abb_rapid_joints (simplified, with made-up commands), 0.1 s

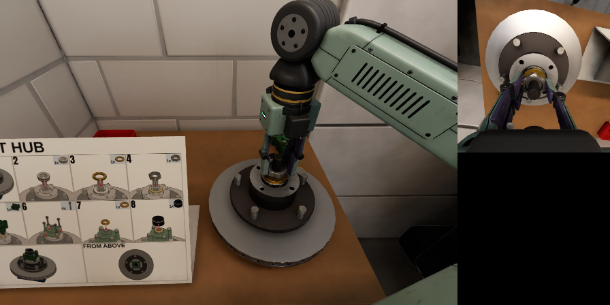R joints 76 109 -57 117 123 -108 -143, 568 -74 186, 0 0 -100, -25 97 0, 40. Torso joints 600. Base. Camera 241 5 489, 76 5 -65, 7 -100 0
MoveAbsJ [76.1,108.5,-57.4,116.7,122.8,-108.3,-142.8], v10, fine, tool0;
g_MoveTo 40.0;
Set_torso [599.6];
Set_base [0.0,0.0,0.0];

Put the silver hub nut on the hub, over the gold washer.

MoveAbsJ [79.3,113.7,-60.2,116.6,125.5,-103.0,-119.4], v300, fine, tool0;
g_MoveTo 26.9;
Set_base [0.1,0.2,0.0];
